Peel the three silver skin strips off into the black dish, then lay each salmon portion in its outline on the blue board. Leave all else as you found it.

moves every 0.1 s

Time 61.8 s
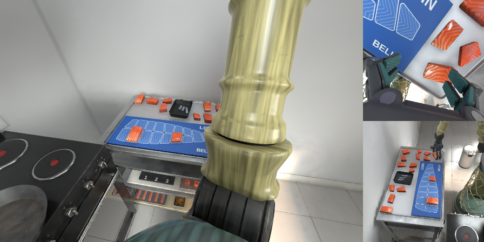C540 R562636378499600501598501521105e538464347 E441540

R539515491499493498500e515514519
R521518496e509515521
R509512498500499499500e503510515
hold
R500499499
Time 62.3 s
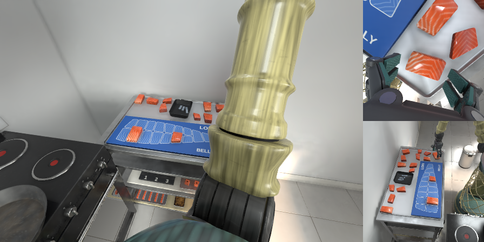C540 R573642375499600500596501527105e544469353 E441540

hold
R500500500
hold
R500500500
R500500501
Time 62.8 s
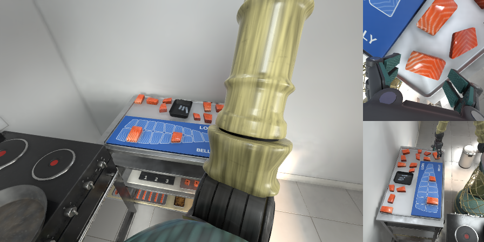C540 R573642376500600500596500527105e544470354 E441540

hold
hold
hold
R500506501500499500500
R500513502e509509511
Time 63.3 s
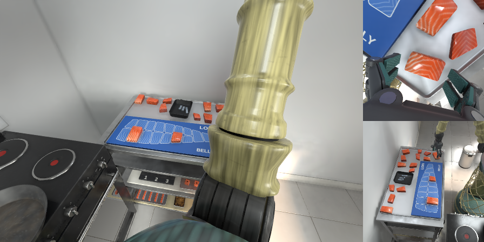C540 R574643376500600500596500528105e545470355 E441540

R500517502e509512514
R500516501e509511513
R500512499e508509510
R500507499e506506506
R500504500e504503504
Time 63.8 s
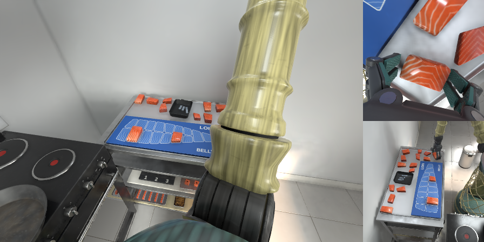C540 R573651377500600500596501528105e549476361 E441540

R500502500500500499481e502501502
Re501500500
Re500500499
Re500500500
R500498500e498499499
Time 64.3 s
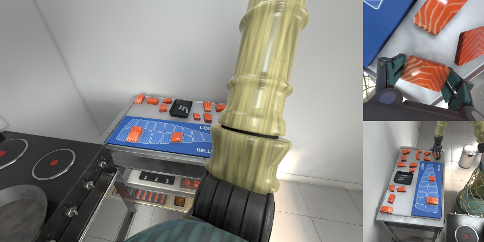C540 R574651377500600500596500528088e550476362 E441540

R500485500e480491494
R497470500501499500497e452484490
R485463501501497500500e429485491
R470466502500495500500e417491493
R454478506500491500500e427496491
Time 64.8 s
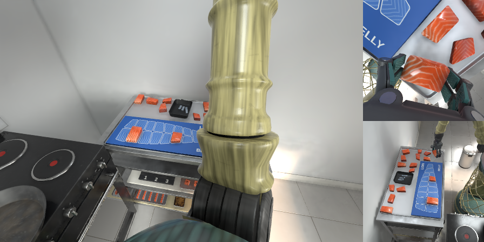C540 R567638377500600500595500532088e521470356 E441540

R442490510500488500500e444498488
R438498512500487501500e453498486
R437500512500487501500
R435499511500486501500
R434498510500486501500e457502482
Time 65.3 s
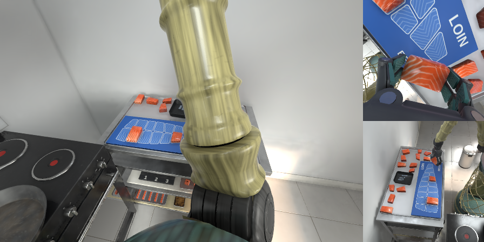C540 R534635384501600500584499554088e493469349 E441540

R435498511500487501500e456504481
R435499512500487501500e459505479
R435499512501486501500e461506478
R435499512501486501500e462507478
R434498512500487501500e472505481
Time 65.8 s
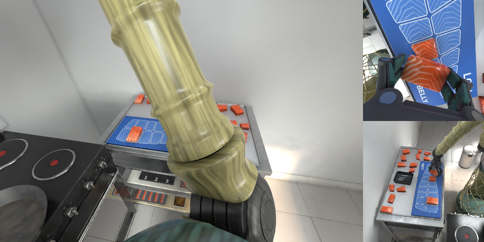C540 R498636390501600500567499574088e466474337 E441540

R435499512500487501500e475506481
R436498513500487502500e473509481
R435498512501487501500e472512482
R434498512501486501500e473512483
R434498512500486501500e474514485
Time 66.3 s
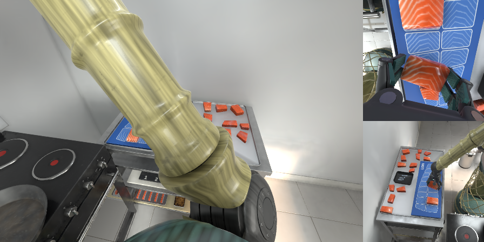C540 R463636396501600500546500589088e448480326 E441540

R435498513500487501500e476514487
R435498513501487501500e478515490
R436499513501487501500e480516492
R440500512501488501500e482516496
R454503510500491501500e487513500
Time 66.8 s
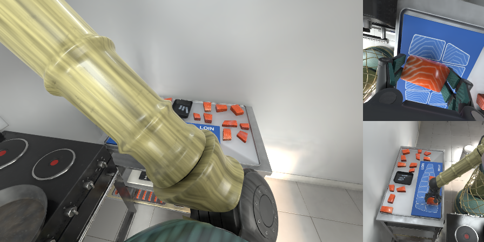C540 R428636402501600500523500597088e434490320 E441540

R471504507500494502500e493509504
R487502504501497502500e498504503
R496499502501499501500e501499502
hold
hold
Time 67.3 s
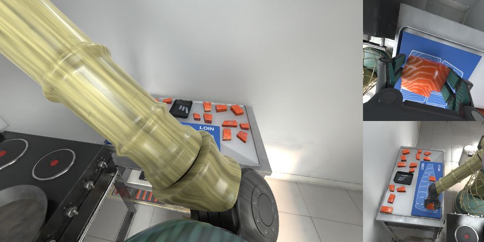C540 R420638404500600500518500598088e432493321 E441540

R500513500
R500525498
R500525499
R500517500e496509508
R500508499
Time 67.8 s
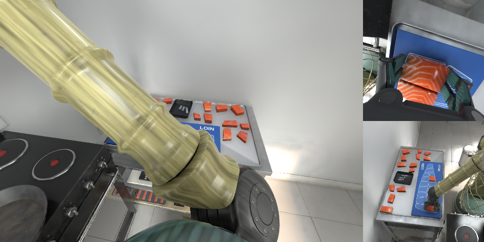C540 R420648404500600500518500598088e430498326 E441540

R500503499500500500513
hold
hold
hold
R500497499
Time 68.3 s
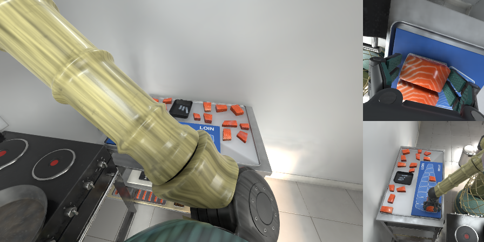C540 R420649404500600500518500598101e430498327 E441540

R500487499
R501476501
R507471509501502500500
R515473520500505500500e508492500
R523481534500508500500e508499514
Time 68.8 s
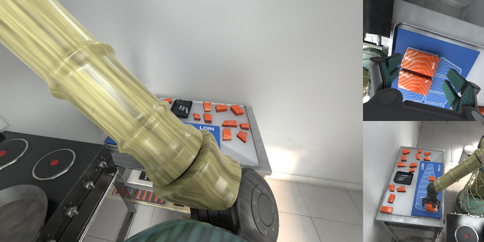C539 R423637408500600500521500598101e433493324 E441540

R530491543500510500464e509505527
R533497547500511500500e510508534
R533498547500512500500e510511535
R533498547500512500500e511512535
R533499546501511500500e511513534
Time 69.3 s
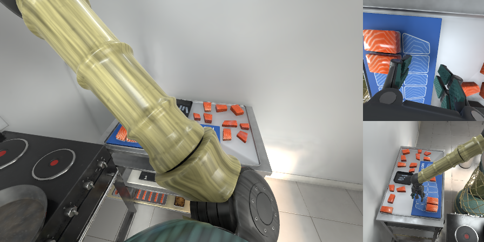C540 R441634433500600499541501591065e439498342 E441540

R531499544501510500500e511514532
R529499541500510500500e511514530
R522499531500508500500
R514499519501505499500
R506499508
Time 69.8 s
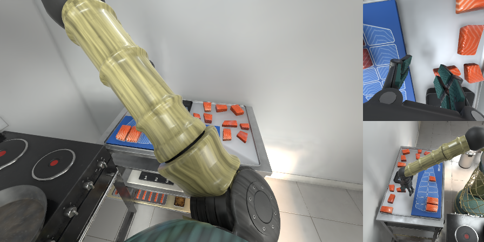C540 R454635452500600499556501583065e444504356 E441540

hold
R500499499
hold
hold
hold
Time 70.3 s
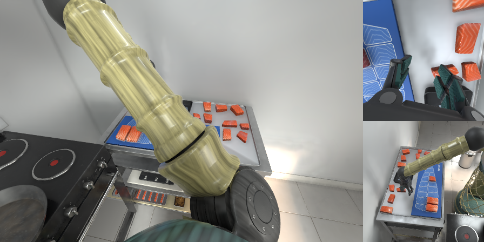C540 R455634453500600500556500583065e445504356 E441540

R499499498
hold
R500499499
hold
hold
B501500497
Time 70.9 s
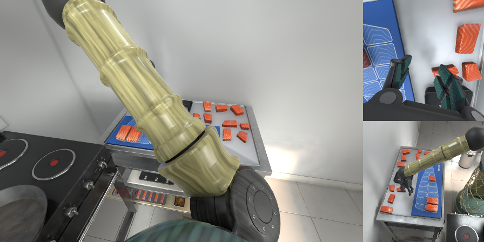C540 R455634453500600500556500583065e445504356 E441540

B503500489
B507500477
R501500500 B511500464
R502500501 B515499453
B518499444
